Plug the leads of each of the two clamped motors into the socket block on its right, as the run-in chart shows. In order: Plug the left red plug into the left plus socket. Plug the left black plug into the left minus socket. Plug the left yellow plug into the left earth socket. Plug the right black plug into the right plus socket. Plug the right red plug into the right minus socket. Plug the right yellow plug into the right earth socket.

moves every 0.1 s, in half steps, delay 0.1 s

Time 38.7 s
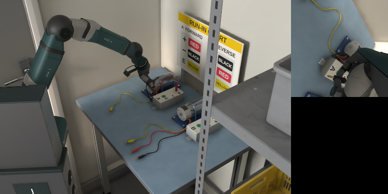C538 R503738581558575467491547588001t518534607i519554609m507545562e416635534

R550510542535516470500
R547516539536516472500
R543522535534514474500
R538526534532510476500
R536530532529508479500
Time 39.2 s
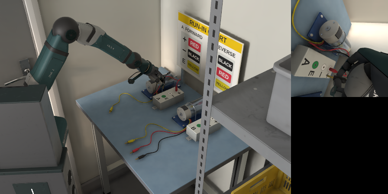C538 R516740591571567479513516598001t518534607i519554610m507545562e423641539

R533532529527508481500
R522526521520504486500
R510514508509502492500
Rt502520487i505477482
Rt502516490i504481486
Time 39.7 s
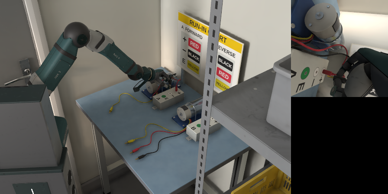C538 R522745597578561486519498598001t518534607i519554610m507545562e428646542

Rt501512493i503484489m500500499
Rt501511494i503486491
R498502500
R500514500502500500500m500500501
R500526502504502499500
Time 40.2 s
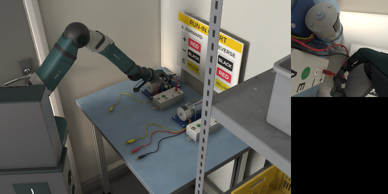C538 R522746597578561487519498598001t517534607i518554610m507545561e429647543

R500528500504502499500
R498524500
R498518500
R500516500
R500514500
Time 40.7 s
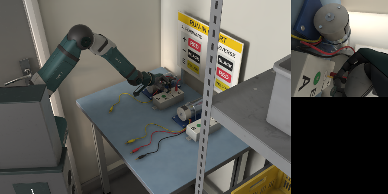C538 R522752597578561487519495598001t517534607i519554610m507545562e431650544

R500510500
R500506500
Rt502513493i504484489
R500504500t502515491i504482487
Rt503517490i505480486
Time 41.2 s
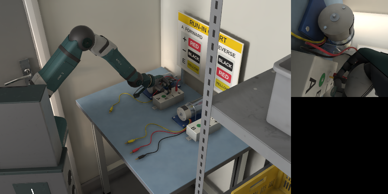C538 R522754597578561487519495598001t517534607i519554610m507545562e432651545

Rt503520487i505478483
R500510500t504522486i506476481
R500516500
R500520498500500500500
R500518498
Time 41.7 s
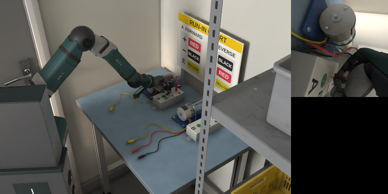C538 R522755597579561487519495598001t517534607i519554610m507545562e433652545

R500520500
R500522500
R500524500
R500520500
hold
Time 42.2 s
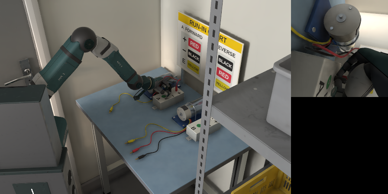C538 R522757597579560488519495598001t516534607i518554610m507545562e434653546

hold
R500512498
R500506498
R500500498
R500496498
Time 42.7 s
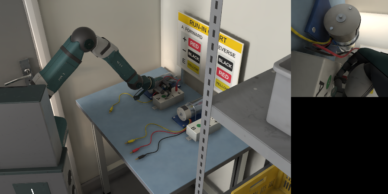C538 R522757597578561487520495598001t516534607i518554610m507545562e433653546

hold
hold
R500498500t503521486i505478481
Rt503522486
Rt503521486
Rt502517489i504481485m500500499
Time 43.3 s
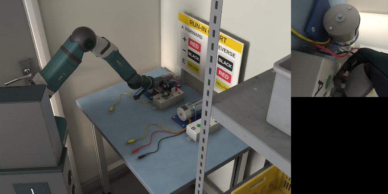C538 R522757597578561487519495598001t517534607i519554610m507545562e433652546

Rt502515491i503483487m499500500
Rt501506495i501495493m500499505
Rt500497499i499509497m500497508
Rt500492499i498514498m500499508
Ri498515499
Rt500493500i499509500m500500502
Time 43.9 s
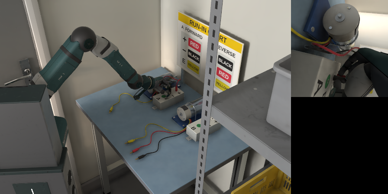C538 R522756597579561487519495598012t517528606i517566608m506544570e433652546

Rt500498500i500502500m500500504
hold
R494496501
R484486501500498500500
R475474498498498502500
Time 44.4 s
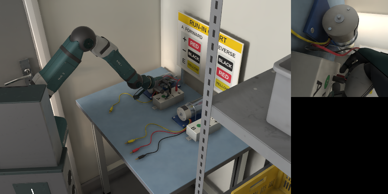C538 R521755597579561488519495598015t517526606i517568607m506544574e432651545

R468468491495498505500
R461462484487496508500
R455458477482494513500
R451460476474490517500
R449468484467484520500
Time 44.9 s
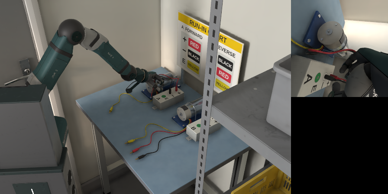C538 R510745593574565484513509599015t517526606i517568607m506544574e421640539

R450476494463480523500
R453482500463478523500
R454486504463474523500
R452488506463474523500
R452490506464472525500
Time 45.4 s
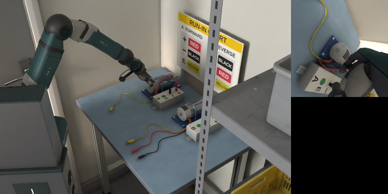C538 R497741592565572476488542590015t517526606i517568607m506544574e414635537

R452494506466470524500
R452498506466470524500
R450502507466468526500
R450506507468466526500
R450510507468466526500
